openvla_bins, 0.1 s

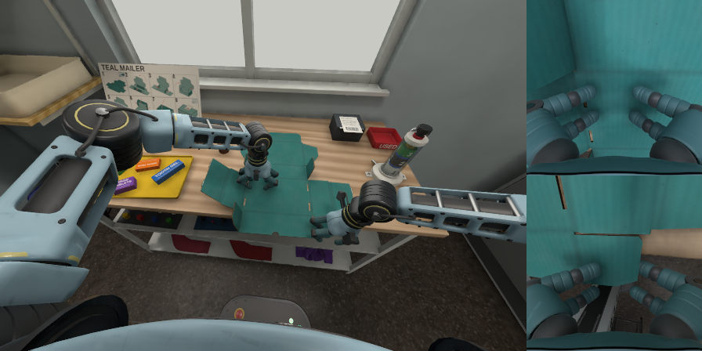R 190 185 535, -22 60 77, 97 20 11, 35, tips 18 -21 107, 19 30 114, -19 28 112, -19 -27 112. L -18 38 646, 0 64 77, 100 7 -5, 39, tips 19 28 112, 19 -28 112, -19 -28 112, -19 27 112. Base. Head 6 50. Camera 520, 0 -64 -77

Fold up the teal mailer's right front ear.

124 121 121 128 128 128 93 128 127 129 128 128 128 128 128 128 128 128 128 128 128 129 128 128 128 98 128 128 128 128 128 128 128 128 128 128 128 128 128 128 128 128 128
